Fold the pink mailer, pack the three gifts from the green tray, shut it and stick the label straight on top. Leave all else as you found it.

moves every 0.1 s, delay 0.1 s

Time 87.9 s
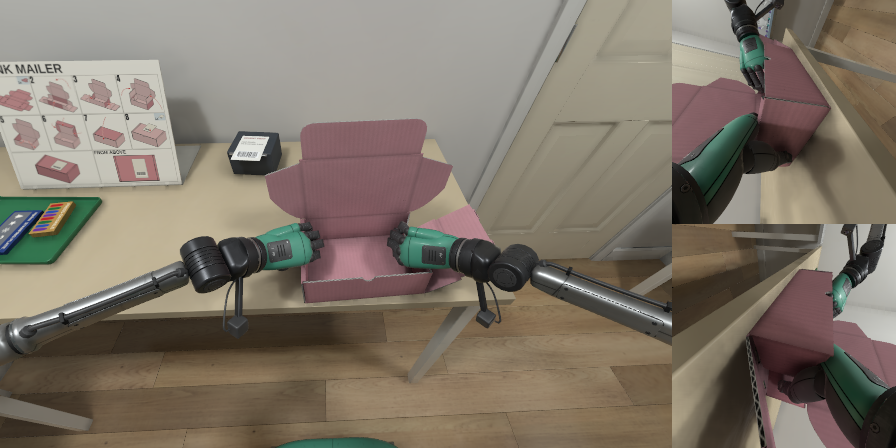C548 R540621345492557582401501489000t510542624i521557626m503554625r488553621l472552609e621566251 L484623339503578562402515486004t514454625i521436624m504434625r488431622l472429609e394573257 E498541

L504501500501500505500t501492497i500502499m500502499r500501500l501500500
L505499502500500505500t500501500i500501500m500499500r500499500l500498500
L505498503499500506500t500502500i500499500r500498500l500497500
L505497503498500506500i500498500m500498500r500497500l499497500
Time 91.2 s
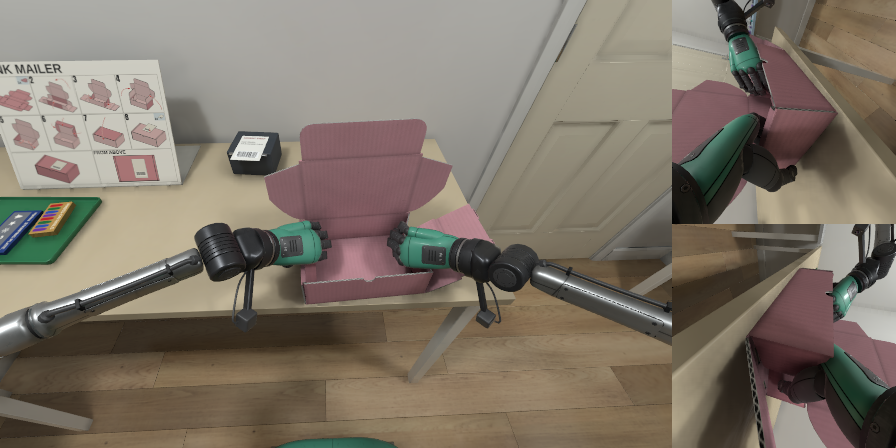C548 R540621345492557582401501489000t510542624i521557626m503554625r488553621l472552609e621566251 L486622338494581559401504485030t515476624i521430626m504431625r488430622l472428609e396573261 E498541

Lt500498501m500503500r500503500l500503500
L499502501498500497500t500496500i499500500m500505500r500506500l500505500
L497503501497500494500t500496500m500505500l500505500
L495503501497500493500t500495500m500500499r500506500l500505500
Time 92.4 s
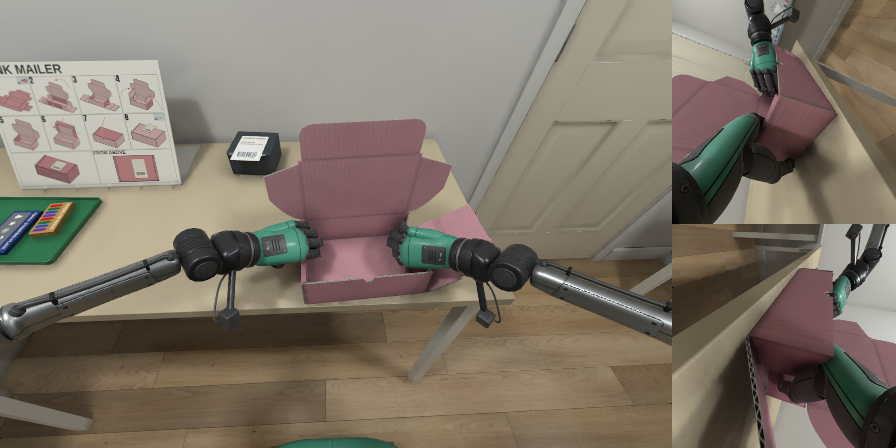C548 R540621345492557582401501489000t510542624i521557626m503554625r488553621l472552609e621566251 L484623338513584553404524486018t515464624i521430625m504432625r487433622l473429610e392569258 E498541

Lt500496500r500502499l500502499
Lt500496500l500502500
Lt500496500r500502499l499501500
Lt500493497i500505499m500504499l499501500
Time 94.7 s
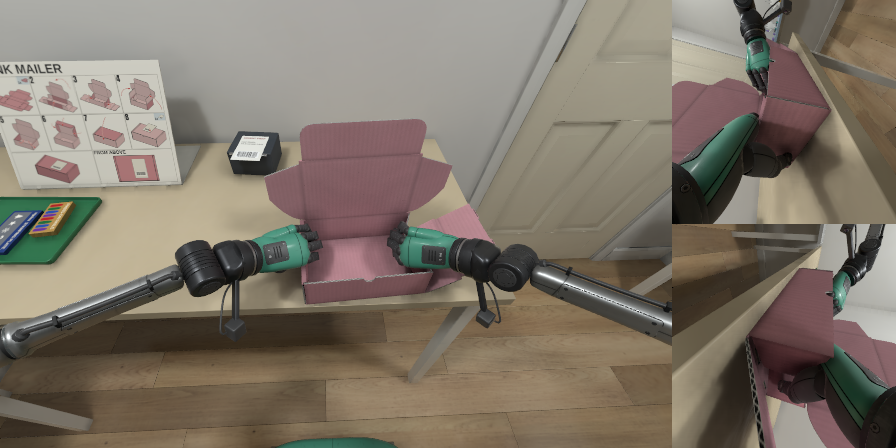C548 R540621345492557582401501489000t510542624i521557626m503554625r488553621l472552609e621566251 L484623338508578561404522485004t516455623i521437624m504434625r487431622l473427609e392573255 E498541

L499508501506499502500t503476488i499509497l501503500
L499509501507499502500t503479490i499507498m500509496r500506498
L499510501507499502500t502482492i499506499m500508497l501502500
L499511501508499503500i500507498m500507498r500504499l499501500
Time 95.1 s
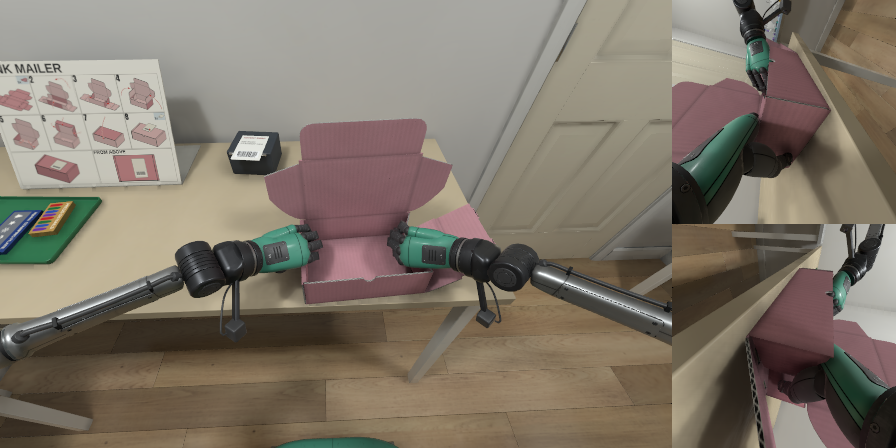C548 R540621345492557582401501489000t510542624i521557626m503554625r488553621l472552609e621566251 L484623338508578562404522485005t516455623i521437624m504434625r487431622l473427609e392573254 E498541

L499512501509498504500t502482492l499500500
L499513501t501483493
L499514501508499503500i499506498m500506497
Lt501484493
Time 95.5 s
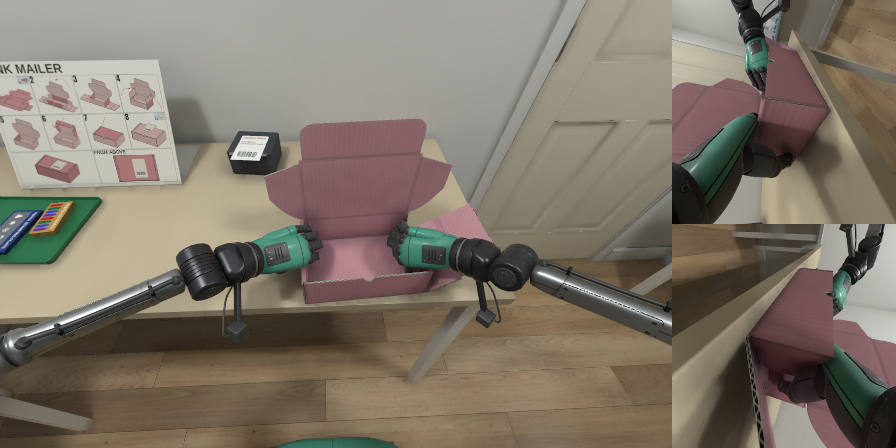C548 R540621345492557582401501489000t510542624i521557626m503554625r488553621l472552609e621566252 L484623338507577564404522484005t516456624i521437624m504434626r487431622l473426609e393575254 E498541

hold
Lm500506498
hold
Lt501484493
Lt501486494i500504499m500505498r501503499
L499512501506500503500t500489495i500502499
L499510501505500503500t500491497i500501500m500504499
L499508501505500503500t500493498r500502499
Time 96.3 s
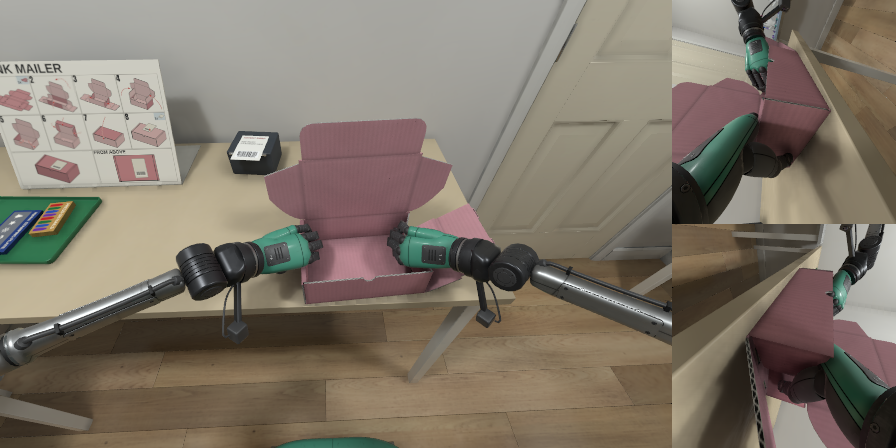C548 R540621345492557582401501489000t510542624i521557626m503554625r488553621l472552609e621566252 L484623338507577563404522484006t516456623i521436624m504434626r488430622l473426609e393575253 E498541

L499507501504500502500t500494498i500501500m500503499
Lt500495498i500501500
Lr500502500
L499507501t500496498r500501500
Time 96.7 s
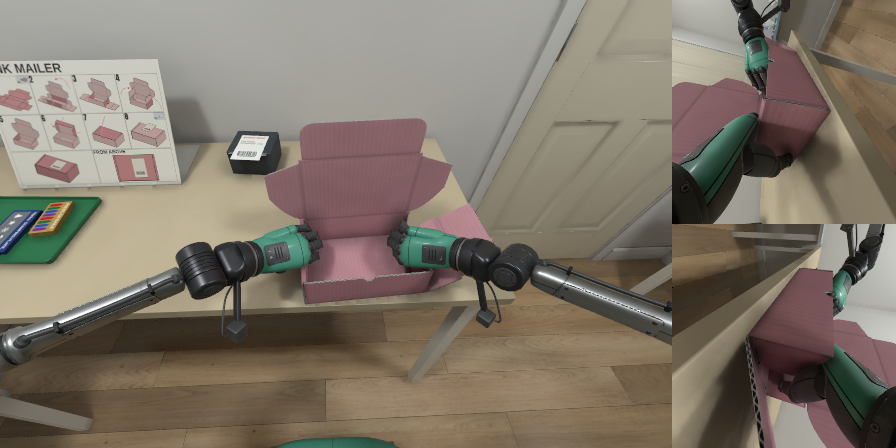C548 R540621345492557582401501489000t510542624i521557626m503554625r488553621l472552609e621566251 L484623338506577563404521484007t516456624i521436625m504433626r488430622l473426609e393574254 E498541

Li499500500
Lr500502499
Lt500496499
hold
L499507501r500501500
Li501501500
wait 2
L498507501503500504500t500498499m500502499l499500500
L498506501503500506500t499500500i499500500m500501500r500500499l499500500
L497506501503500507500t500501500i499499500m500499500r500499500l500499500
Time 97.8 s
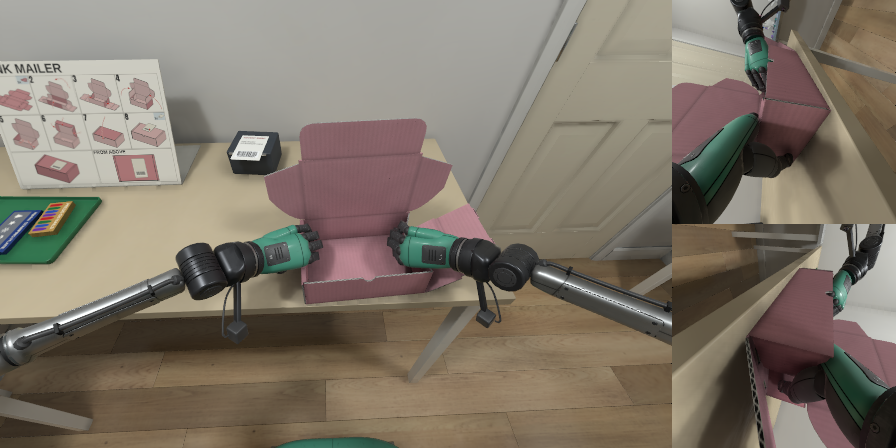C548 R540621345492557582401501489000t510542624i521557626m503554625r488553621l472552609e621566251 L484622338506577563403520484007t516457624i521435625m504433626r488430622l473426609e393574254 E498541

L497506501503500507500t500502500i499498500m500499500r500498500l501498500
L497507501502500509500t500503500i500498499m500498499r500498500l500497500
L497507501501500510500t500504500i500498499m500498499r500497500l500497500
L497508501501500511500t500514501i500492500m500494499r500492500l500494500
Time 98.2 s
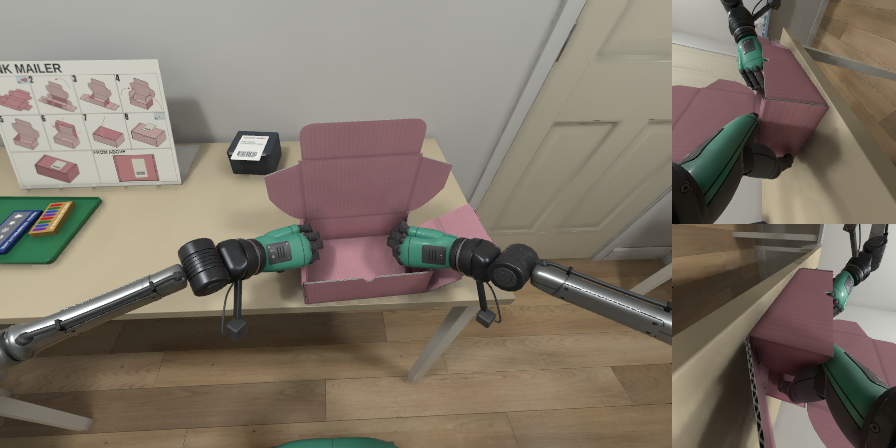C548 R540621345492557582401501489000t510542624i521557626m503554625r488553621l472552609e621566251 L483622338501577564402514485012t516458624i521432626m504430627r488428622l473424609e393574255 E498541

L497508501501500510500t500518501i500488500m500491499r500490500l500492500
L498508500502500507500t499516501i500489500m500491499r500494500l500495500
Lt499509500i500497500m500498499r500499500
L499508501502500503500i500503500m500503500r500503500l500501500
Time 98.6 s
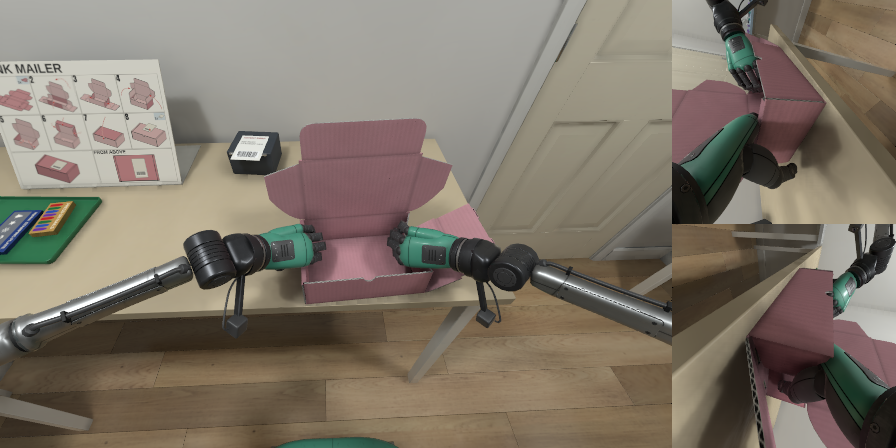C548 R540621345492557582401501489000t510542624i521557626m503554625r488553621l472552609e621566252 L482622338492578562401503485040t515475625i521420625m504420625r487418622l473416609e394574257 E498541

Li500506500m500506500r500504500l500503500
Li500506500m500506500r500505500
L499509501i500505500r500505500l499504500
L499510501503500502500m500503500r500505500l500504500
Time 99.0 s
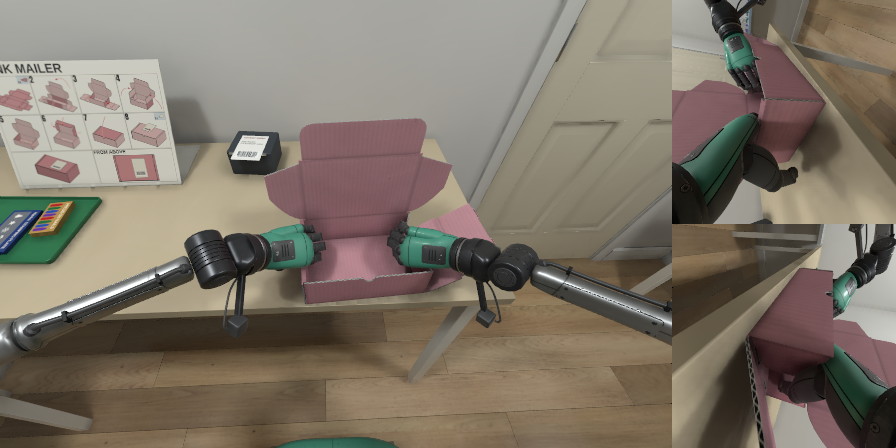C548 R540621345492557582401501489000t510542624i521557626m503554625r488553621l472552609e621566252 L482622338492578562401502485039t515478625i521424625m504425625r488422622l473419609e395574257 E498541

L498511501i500502500l500505500
L498512501503499503500i500502500m500503500l500504500
L497513501504499503500
L497514500r500501499
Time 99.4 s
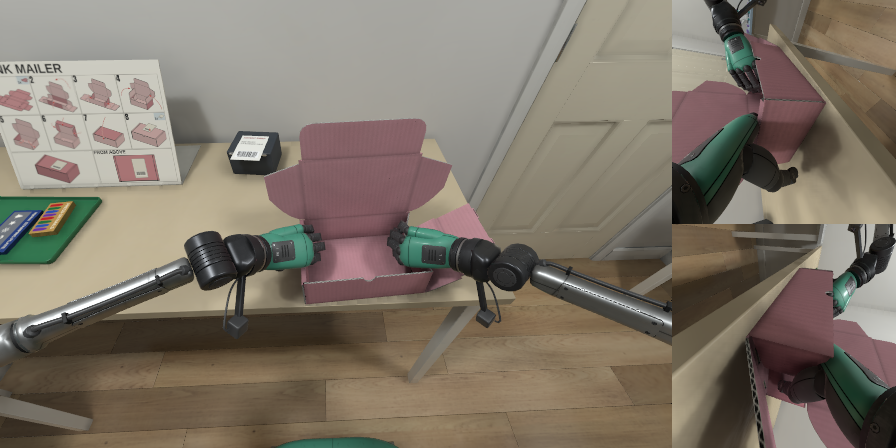C548 R540621345492557582401501489000t510542624i521557626m503554625r488553621l472552609e621566252 L482622338492577563401502485037t515479625i521427625m504427625r488426622l473424609e395574257 E498541

L497515500r500502499
L497515500504500504500i500502500
L497515501504500504500m500503499
hold
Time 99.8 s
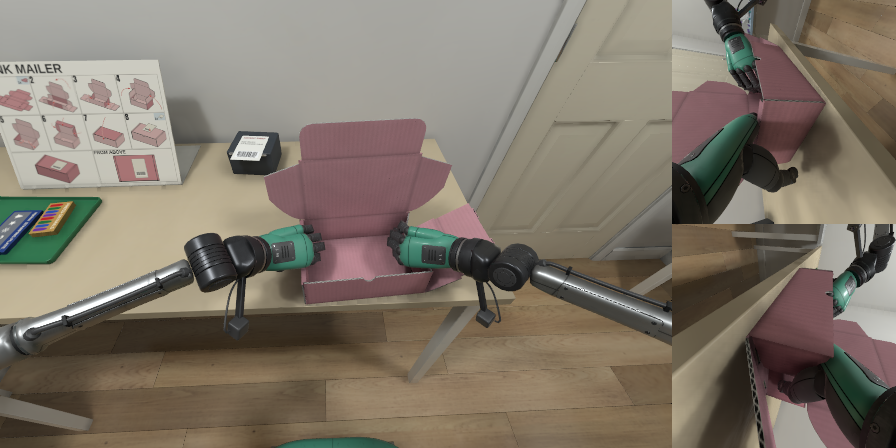C548 R540621345492557582401501489000t510542624i521557626m503554625r488553621l472552609e621566252 L482622338493577564401503485036t515479625i521427625m504427626r487426621l473425609e394575257 E498541

hold
Li501502500r500502500
L498515501
L499515501
hold
L499515500
Li499501500
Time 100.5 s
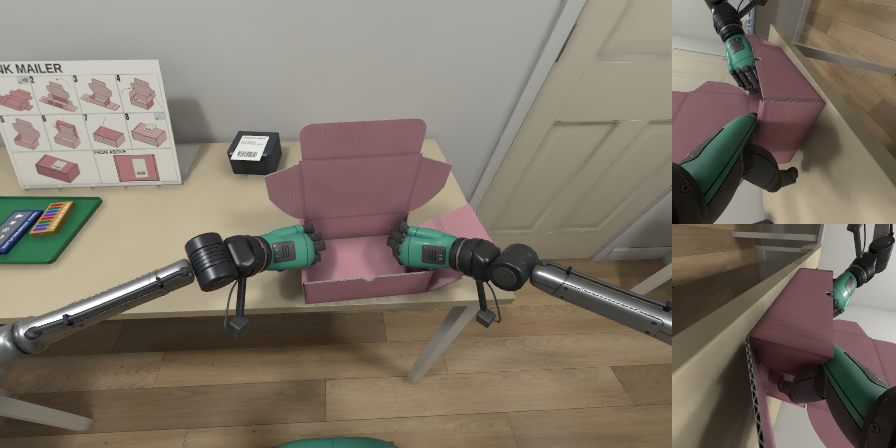C548 R540621346492557582401501489000t510542624i521557626m503554625r488553621l472552609e621566252 L483622338493577564401503485036t515479625i522428626m504428625r487427622l473425609e395575257 E498541

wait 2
R501509501500498500500e500498503 L499510501502499504500i500500499
R502508502500496500500e501495505 L499505501501499504500
R503507502501495500500e501496503 L500504501502499502500
R503505502501495500500 L501503501503499499500
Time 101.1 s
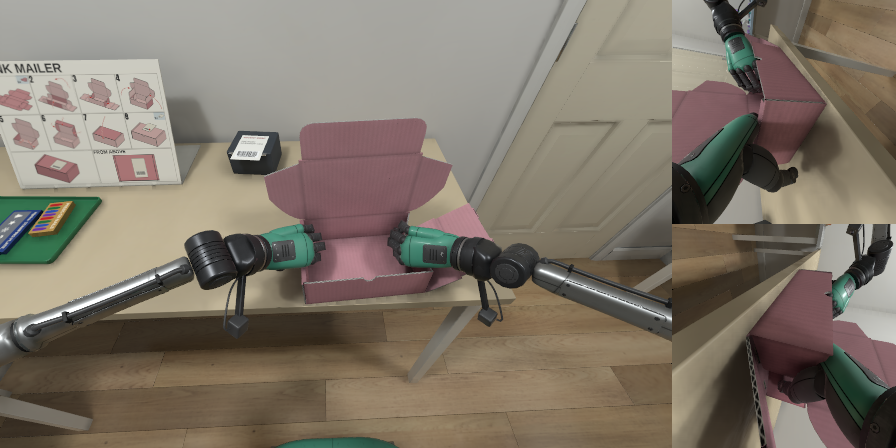C548 R540621345489557582401500487000t510542624i521557626m503554625r488553621l472552609e621564252 L482622338493578562401503485036t515479625i521428625m504428625r487427622l473425609e395574257 E498541

R502504502501495499500 L502502501503499497500
R501503502501495500500 L502502502502499497500
L501502502502500498500
R500504501501497501500 Li500500501m500501500
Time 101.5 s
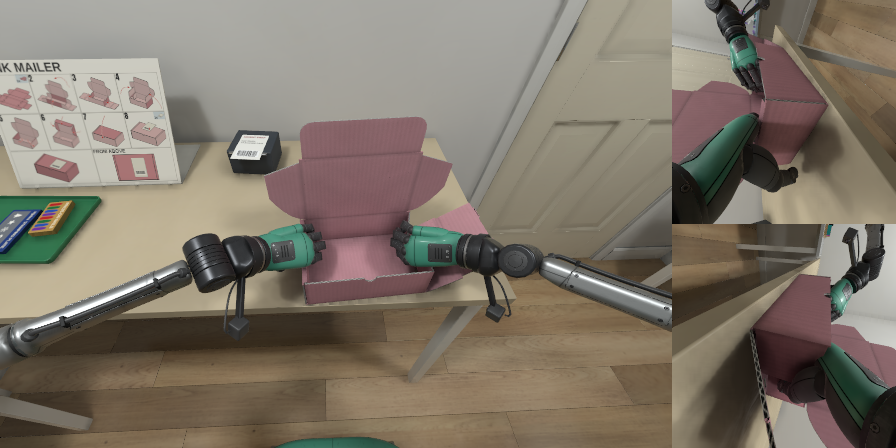C549 R541620345485557581402501482000t510542624i521557626m503554625r488553621l472552609e622563252 L483622337496577563401507484035t515479625i521428625m504429625r487428622l473425609e394575255 E498541

Lr500499500
Lm499500500
L500502501
Lm500499500
hold
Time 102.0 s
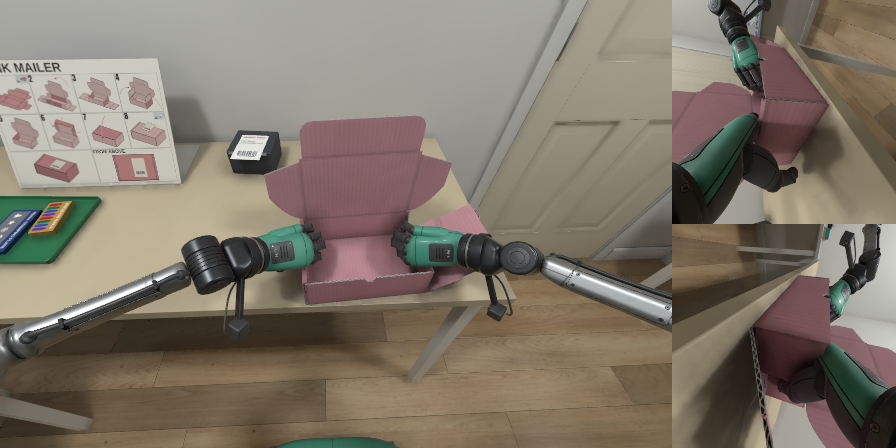C549 R541620345484557581402500480000t510541624i521557626m503554625r488553621l472552609e622564252 L483622337497577564402509485035t515479625i521428626m503429625r487427622l473425609e394575255 E498541

L501501501
L501500500501499500500
hold
hold
L501501501500500500500
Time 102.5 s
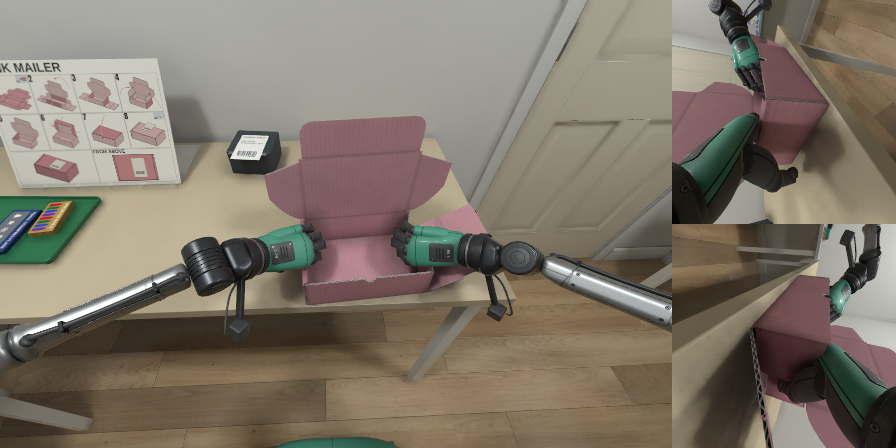C549 R541620345484557581402500480000t510541624i521557626m503554625r488553621l472552609e622564252 L483621337496576564402509484036t515479625i521428626m504428625r487427622l473425609e394575254 E498541

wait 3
L501502501
L501504501
L500505501
L500506501
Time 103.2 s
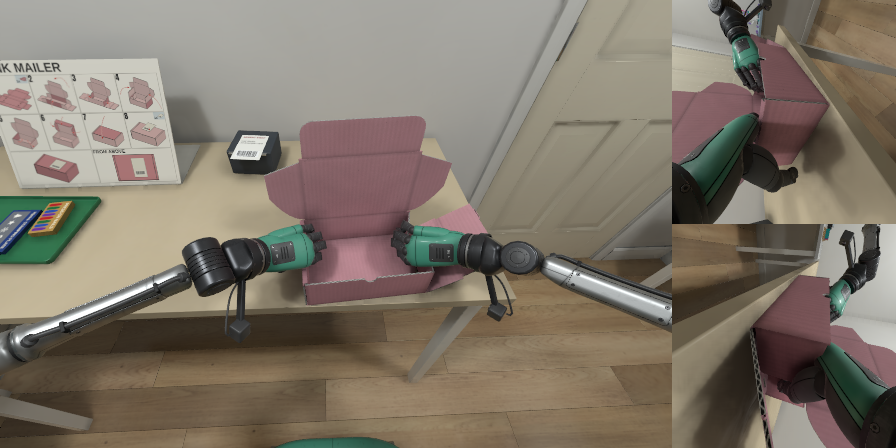C549 R541620345484557581402500480000t510541624i521557626m503554625r488553621l472552609e622564252 L484622337497576564402509484036t515479625i521428626m504428625r487427622l473425609e394575254 E498541

Rt504515495i499491497
hold
hold
hold
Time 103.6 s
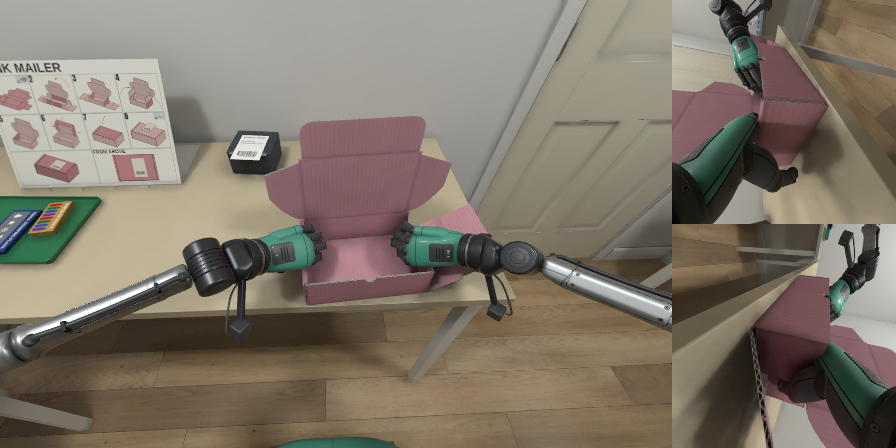C548 R541620345484557581402500480000t510541624i521557626m503554625r488553621l472552609e622564252 L484622337497577564402510484036t515479625i521428626m504428625r487427622l473425609e394575255 E498541

hold
hold
L499504501501500502500
hold
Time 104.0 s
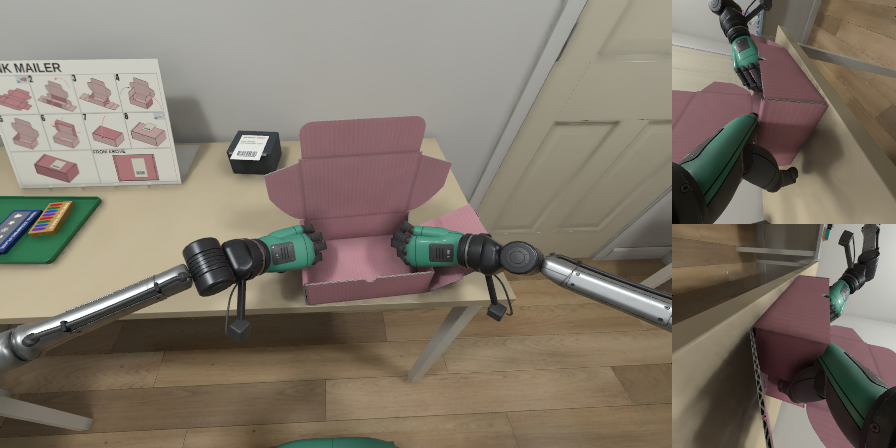C549 R541620345484557580402500480000t510541624i520557626m503554625r488553621l472552609e622564252 L484622337497577564402510484036t515479625i521428626m504428625r487427622l473425609e394575255 E498541

L499504501500500503500
L499504500500500503500
L499504500501500503500
L499504501501499503500
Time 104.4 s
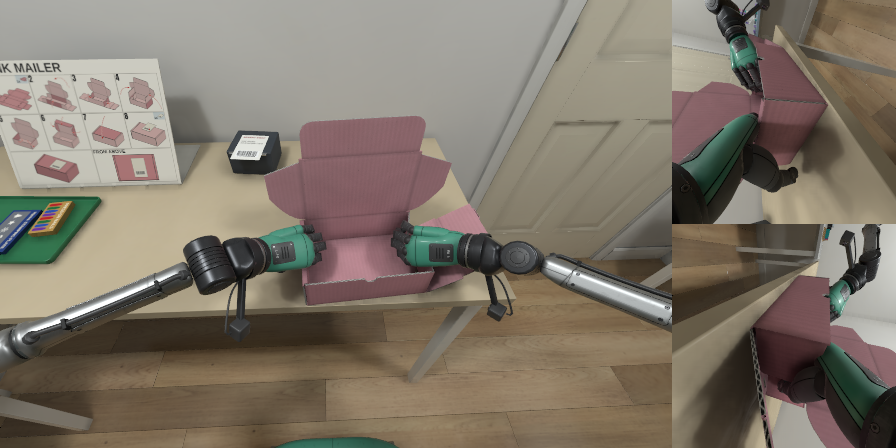C549 R541620345484557580402500480000t510541624i520557626m503554625r488553621l472552609e622564252 L483622337496577563402507484036t515479625i521428626m504428625r487427622l473425609e394575255 E498541

L499504501501499503500
L499504500501500504500
hold
L499504500501500503500
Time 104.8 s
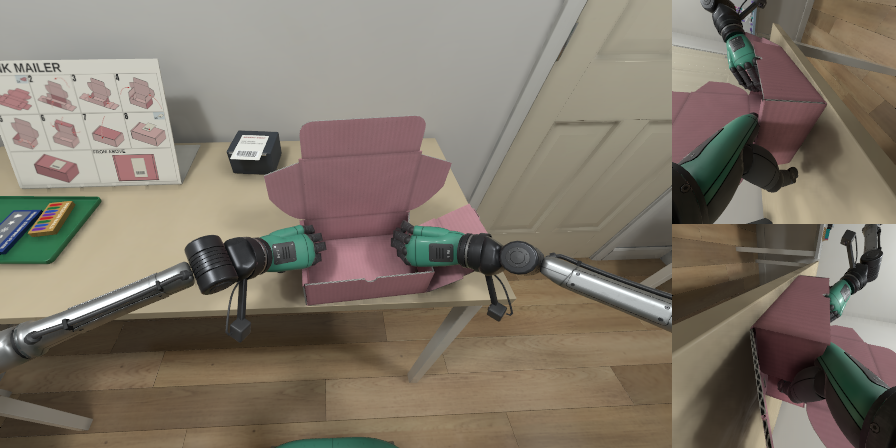C549 R541620345484557580402500480000t510541624i520557626m503554625r488553621l472552609e622564252 L483622337493577563401505484036t515479625i521428626m504428625r487427622l473425609e395575256 E498541

hold
hold
Li500500499
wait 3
L500506501
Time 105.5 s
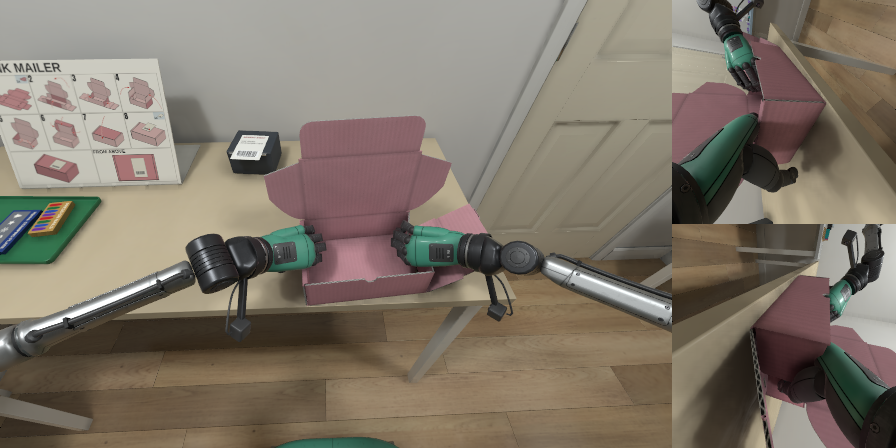C549 R541620345484557580402500480000t510541624i520557626m503554625r488553621l472552609e622564252 L483622337492577563401503484036t515479625i521427625m504427625r487427622l473425609e395575256 E498541

L500507501
L499508500502500502500
L498510500
L498511500
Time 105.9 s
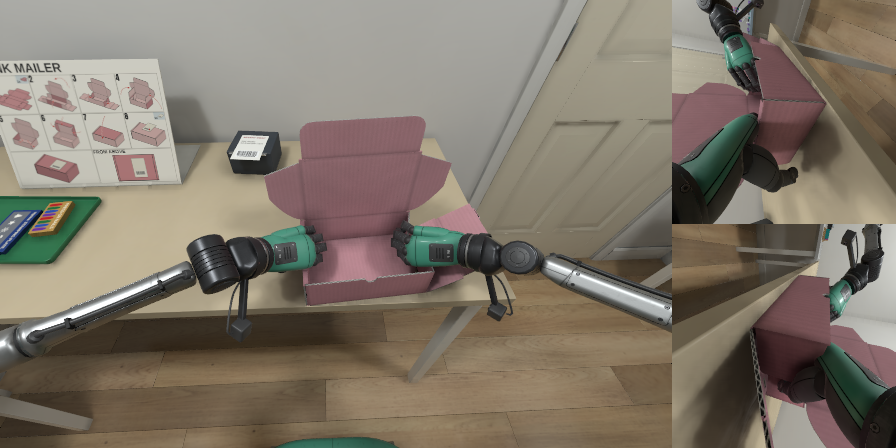C548 R541620345484557580402500480000t510541624i520557626m503554625r488553621l472552609e622564252 L483622337492577563401503484036t515479625i521428625m504428625r487427622l473425609e395575256 E498541

L498512500
L498512501
R499504502
L497511501503499503500
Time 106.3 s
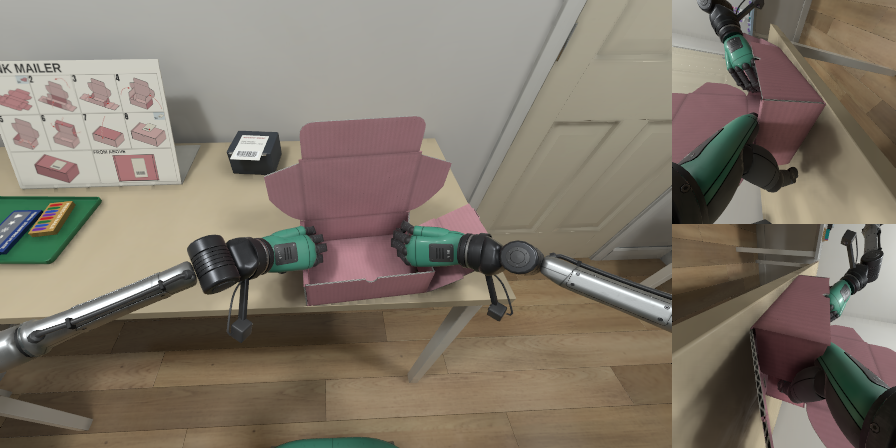C548 R541620345484557580402500480000t510541624i520557626m503554625r488553621l472552609e621564252 L483622337492578563401503484036t515479625i521428625m504428625r487427622l473425609e395575256 E498541

hold
hold
hold
Rt505520492i500488496m501494498 L500509501t500494500i500503501m500505500r500505500l500504500
Rt505521491i500487495r500499500 L502506501
